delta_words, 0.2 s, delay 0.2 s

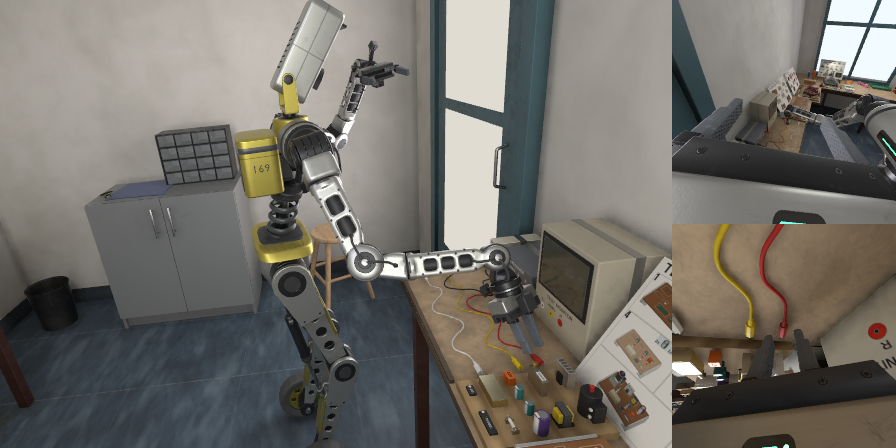R 380 629 763, 30 85 -43, 82 0 57, 28. L 166 79 1422, 36 12 -92, -93 16 -34, 110. Base. Camera 666, -3 37 93, 100 9 0

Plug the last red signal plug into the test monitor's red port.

R right 4 down 20 near 9 cw 1 L right 0 B500500500
